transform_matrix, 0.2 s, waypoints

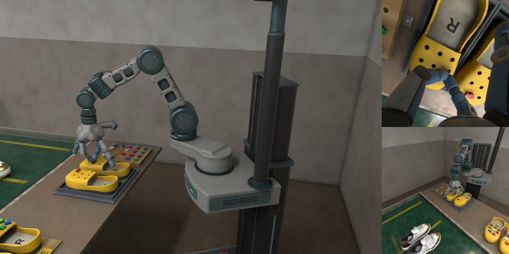R 525 -190 74, 0 0 -100, 71 70 0, 0, tips 0 -7 157, 109 0 150, 0 7 157, -106 0 152. Base. Camera 451 1114 722, -24 -90 -37, -97 25 2
matrix: -0.701 0.713 0.003 0.525 0.713 0.701 0.001 -0.190 -0.001 0.003 -1.000 0.074; gripper: 0.000; thumb: 0.000 -0.007 0.157; index: 0.109 0.000 0.150; middle: 0.000 0.007 0.157; ring: -0.106 0.000 0.152
base: 0.000 0.000 0.000

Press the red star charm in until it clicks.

matrix: -0.701 0.713 -0.004 0.524 0.713 0.702 0.002 -0.190 0.005 -0.001 -1.000 0.063; thumb: 0.000 0.000 0.153; index: 0.103 0.000 0.153; middle: 0.000 -0.005 0.150; ring: -0.103 0.000 0.153
